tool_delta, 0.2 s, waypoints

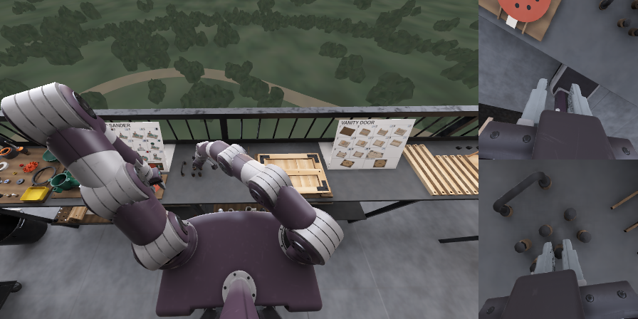R -238 828 479, -32 94 13, 38 0 93, 15. L -365 679 276, 0 100 -1, 93 0 36, 34. Base. Camera 870, 0 85 53, 100 0 0

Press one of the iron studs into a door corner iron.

R500500500500500500485 B500500500
